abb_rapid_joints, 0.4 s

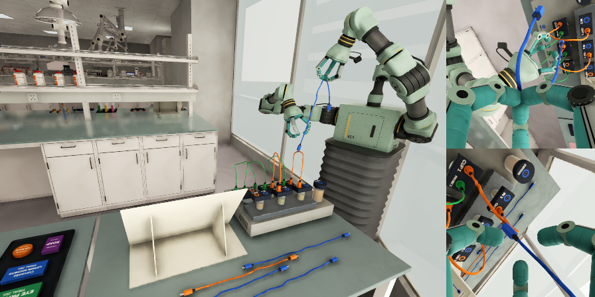R joints 95 56 -68 118 -94 96 134, 421 -162 380, 7 54 -84, 10 83 54, 40, tips 0 -28 133, 24 14 133, -24 14 133. L joints 125 -2 -54 60 -116 139 114, 380 -116 645, -5 -42 -90, 12 90 -43, 0, tips 0 8 133, 6 -4 133, -7 -4 133. Torso joints 417. Base. Camera 1366 384 658, -61 -72 -33, -77 63 4
T_ROB_R: MoveAbsJ [94.9,56.3,-68.1,117.5,-94.1,96.0,133.7], vmax, fine, tool0;
T_ROB_R: g_MoveTo 39.8;
T_ROB_R: Set_thumb [0.0,-28.0,132.5];
T_ROB_R: Set_index [24.3,14.0,132.9];
T_ROB_R: Set_middle [-24.0,13.8,133.0];
T_ROB_L: MoveAbsJ [124.7,-2.5,-54.4,59.5,-115.9,139.1,114.5], vmax, fine, tool0;
T_ROB_L: g_MoveTo 0.0;
T_ROB_L: Set_thumb [0.0,7.6,133.3];
T_ROB_L: Set_index [6.0,-4.2,133.2];
T_ROB_L: Set_middle [-6.7,-4.1,133.0];
Set_torso [416.6];
Set_base [0.0,0.0,0.0];

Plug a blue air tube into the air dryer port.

T_ROB_R: MoveAbsJ [94.9,56.1,-68.0,117.8,-94.2,95.9,134.2], vmax, fine, tool0;
T_ROB_R: g_MoveTo 39.5;
T_ROB_R: Set_index [24.4,14.0,132.8];
T_ROB_R: Set_middle [-24.2,13.8,133.0];
T_ROB_L: MoveAbsJ [124.7,-2.2,-54.4,59.8,-115.8,139.2,114.6], vmax, fine, tool0;
T_ROB_L: g_MoveTo 13.7;
T_ROB_L: Set_thumb [0.0,-9.1,119.1];
T_ROB_L: Set_index [-15.3,9.1,110.4];
T_ROB_L: Set_middle [15.4,8.7,110.4];
